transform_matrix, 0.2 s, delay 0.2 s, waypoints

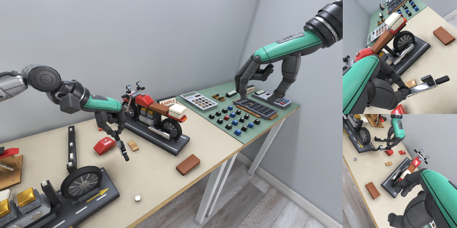R 467 -301 291, 0 1 -100, 57 82 0, 42, tips 15 18 124, 24 75 125, 6 75 125, -10 40 66, -21 39 59. L 595 33 123, 1 -8 -100, -47 88 -8, 0, tips 16 -39 123, 16 -56 124, 6 -45 63, -10 -43 56, -22 -42 51. Base. Camera 217 -24 426, 81 -24 -54, -24 -97 7
right matrix: -0.819 0.574 -0.002 0.467 0.574 0.819 0.006 -0.301 0.005 0.004 -1.000 0.291; gripper: 0.042; thumb: 0.015 0.018 0.124; index: 0.024 0.075 0.125; middle: 0.006 0.075 0.125; ring: -0.010 0.040 0.066; little: -0.021 0.039 0.059
left matrix: -0.881 -0.473 0.009 0.595 -0.472 0.878 -0.082 0.033 0.031 -0.077 -0.997 0.123; gripper: 0.000; thumb: 0.016 -0.039 0.123; index: 0.016 -0.056 0.124; middle: 0.006 -0.045 0.063; ring: -0.010 -0.043 0.056; little: -0.022 -0.042 0.051
base: 0.000 0.000 0.000

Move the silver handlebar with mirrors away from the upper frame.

right matrix: -0.819 0.573 -0.004 0.466 0.573 0.819 0.009 -0.301 0.008 0.005 -1.000 0.290; middle: 0.007 0.075 0.125; ring: -0.010 0.040 0.065
left matrix: -0.880 -0.475 0.006 0.594 -0.473 0.876 -0.090 0.026 0.037 -0.083 -0.996 0.068; gripper: 0.001; thumb: 0.016 -0.049 0.120; index: 0.018 -0.046 0.121; middle: 0.006 -0.045 0.062; ring: -0.011 -0.043 0.056; little: -0.021 -0.041 0.051
